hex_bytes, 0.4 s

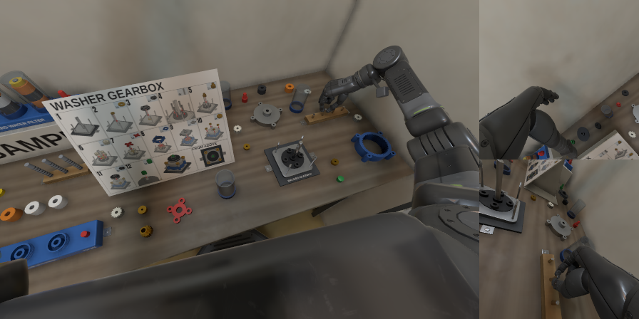R 338 513 515, 0 100 0, -97 0 24, 0, tips 15 37 124, 16 57 125, 6 44 71, -10 41 63, -21 40 56. L -142 36 477, 0 100 0, 21 0 -98, 96, tips 15 12 123, 21 -106 124, 4 -106 125, -13 -107 122, -28 -104 102. Base. Head -12 59. Camera 565, 0 87 49, 100 0 0

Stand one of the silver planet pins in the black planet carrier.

8D083C6F07F68056DCFFF800800800800800800800800800800800800800800800800800800800800800000800800800800800800800800800800800800800800800800800800800800
